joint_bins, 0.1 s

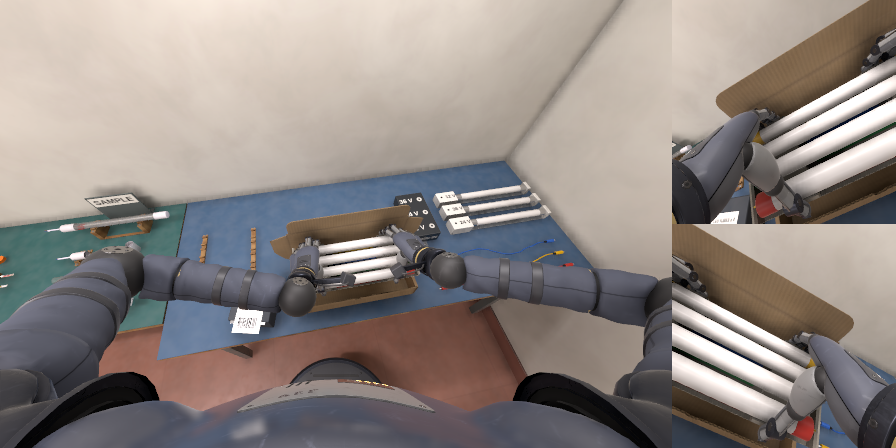R joints 46 56 -93 115 -2 -41 93, 451 -153 949, 11 24 -96, 97 18 15, 96, tips 15 -24 116, 21 119 115, 4 119 117, -13 114 117, -29 112 97. L joints 49 30 -103 116 -5 -85 116, 415 46 950, 18 -16 -97, -97 -17 -16, 96, tips 16 25 117, 21 -118 116, 5 -118 118, -12 -112 119, -28 -110 98. Torso joints 892. Base. Head 0 56. Camera 122 -1 1592, 57 0 -82, 0 -100 0

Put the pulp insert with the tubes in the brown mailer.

120 124 132 119 114 133 136 255 128 128 128 128 128 128 128 128 128 128 128 128 128 128 128 124 127 126 120 121 134 132 255 128 128 128 128 128 128 128 128 128 128 128 128 128 128 128 128 128 128 128 128 128
